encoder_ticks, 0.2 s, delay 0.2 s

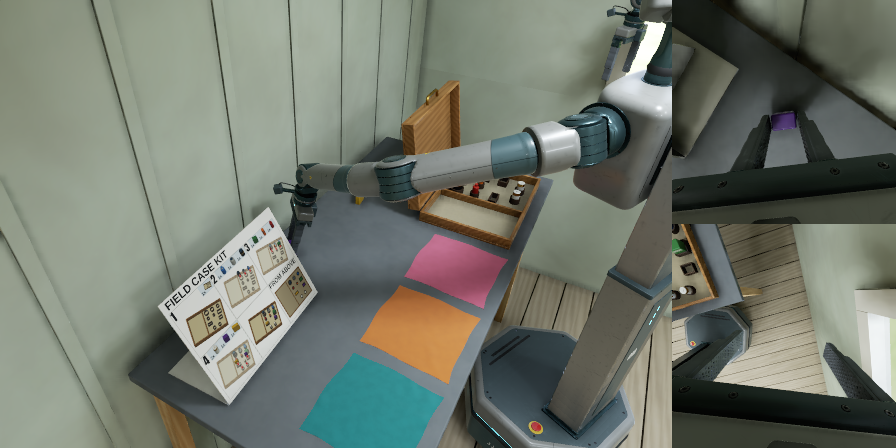R joints 148 89 -124 112 -79 112 -155, 404 -564 402, 0 0 -100, 0 -100 0, 128. L joints 69 59 -91 56 77 -61 70, 640 705 42, 10 24 -97, 92 -40 0, 42. Torso joints 795. Base. Camera -423 1299 1045, 64 -47 -61, -59 -81 0
3729,3057,640,3324,1146,3318,286,128,2830,2722,1011,2682,2921,1349,2839,42,795,0,0,2048

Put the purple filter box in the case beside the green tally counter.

3729,3057,640,3324,1146,3318,286,128,2830,2722,1011,2683,2921,1348,2840,36,795,0,0,2048
